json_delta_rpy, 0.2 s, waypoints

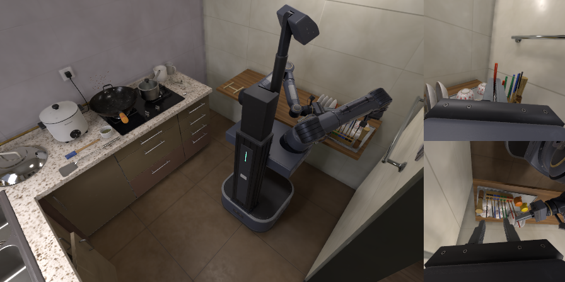R 189 -372 1048, 53 13 -84, -24 97 0, 40. L 335 -220 931, 65 -76 4, -76 -64 4, 4. Base. Camera -914 -439 1782, 49 50 -72, 69 -73 -3

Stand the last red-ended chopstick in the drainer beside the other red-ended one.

{"right": {"position": {"x": 0.0, "y": 0.8, "z": 0.2}, "rotation": {"roll": -0.1, "pitch": 0.4, "yaw": -0.6}}, "left": {"position": {"x": -0.9, "y": -6.6, "z": -34.3}, "rotation": {"roll": 2.6, "pitch": -0.1, "yaw": 0.3}, "grip": 0.00}, "base": {"forward": -0.2, "left": 0.1, "turn_left": 0.0}}
